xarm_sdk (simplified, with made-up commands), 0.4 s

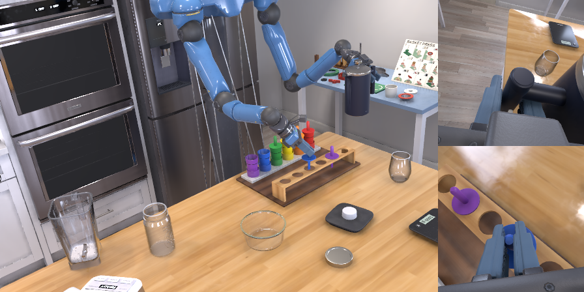R 707 -42 152, 36 56 -74, 84 -54 0, 13. L 599 410 319, 88 4 -47, 7 -100 5, 24. Base. Camera 2048 -1092 1049, -81 39 -44, 48 87 -11
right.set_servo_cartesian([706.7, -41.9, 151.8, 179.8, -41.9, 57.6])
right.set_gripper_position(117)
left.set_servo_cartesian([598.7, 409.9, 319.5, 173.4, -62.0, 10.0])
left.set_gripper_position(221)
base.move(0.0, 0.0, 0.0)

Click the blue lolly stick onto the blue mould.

right.set_servo_cartesian([648.1, -72.2, 191.2, 179.9, -41.9, 57.6])
right.set_gripper_position(63)
left.set_servo_cartesian([596.8, 408.8, 322.4, 170.2, -61.9, 12.8])
left.set_gripper_position(0)
base.move(0.1, -0.1, 0.0)
